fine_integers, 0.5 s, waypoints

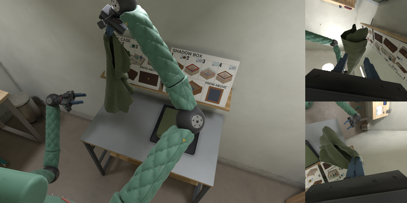R 762 -6 1642, 21 55 -81, 1 82 57, 2. L 707 235 1173, 24 -95 18, 97 24 0, 48. Base. Camera 86 -432 2101, 61 20 -77, 31 -95 1
76198,-648,164154,1047,28043,8696,198,70675,23467,117317,9122,11631,-10910,4838,0,0,0

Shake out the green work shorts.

76174,-615,164226,1046,28035,8694,0,70670,23441,117325,9124,11631,-10909,4838,3,-29,6
